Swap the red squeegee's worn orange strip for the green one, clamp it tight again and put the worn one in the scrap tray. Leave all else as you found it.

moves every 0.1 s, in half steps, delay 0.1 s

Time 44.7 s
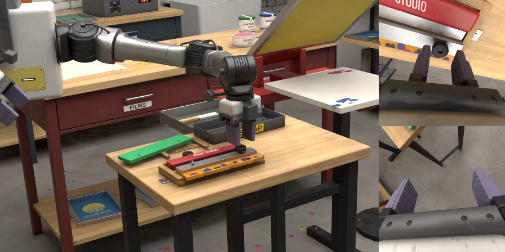C518 R391608608563577505497509400094e288606615 L523639621500600500581500559037e504603700

L495518498
L495524498
L497524499
L500520500
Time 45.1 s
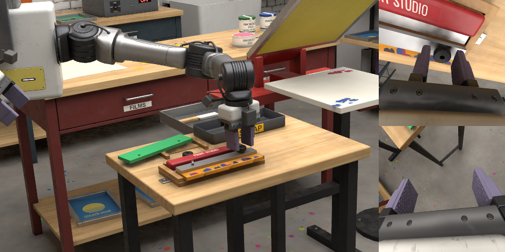C518 R391608608563577505497509400094e288606615 L522644621500600500581500559037e504605700

L500512500
hold
hold
L500500500500500500478
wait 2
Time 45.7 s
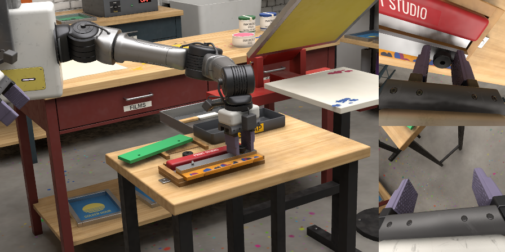C518 R391608608563577505497509400094e288606615 L522646621500600500581500559037e504605700

hold
hold
hold
hold
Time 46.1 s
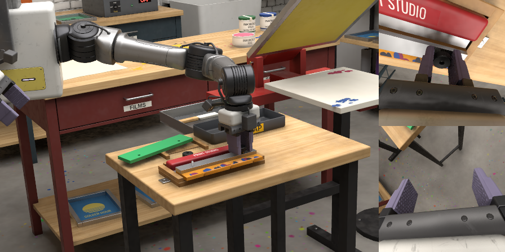C518 R391608608563577505497509400094e288606615 L522646621500600500581500559026e504605701

hold
L499500498498454501500
L499500498498408501500
L499500498498390501500
L499500498498388501500
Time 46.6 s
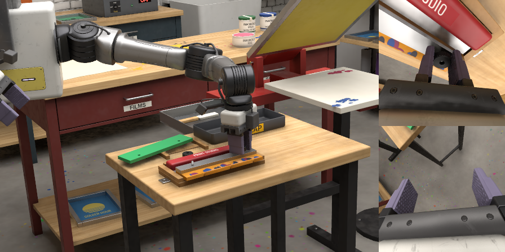C518 R391608608563577505497509400094e288606615 L522646621500600500539500592026e503606700

L499500498497388499500
L499500498497388499500
L499500498497388499500
L499500498497388499500
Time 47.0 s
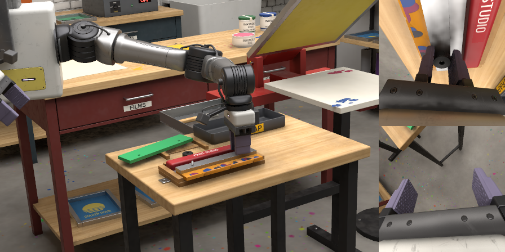C518 R391608608563577505497509400094e288606615 L522646621500600501458500591026e503607700

L499500498497388499500
L499500498497388499500
L499500498497388499500
L499500498497390497500
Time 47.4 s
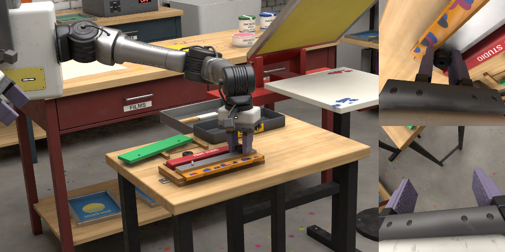C518 R391608608563577505497509400094e288606615 L522646621500600501405499530026e503608700

L499500498497388497500
L499500498497388499500
L499500498497388499500
L499500498499388498500
